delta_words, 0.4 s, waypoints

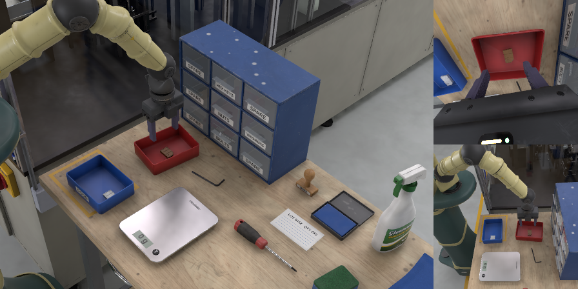R -122 1096 1248, 0 100 0, 74 0 67, 70. Camera 1197, 2 68 74, 100 -3 0

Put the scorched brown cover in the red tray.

R left 31 up 52 near 29 tipaway 0 open 13
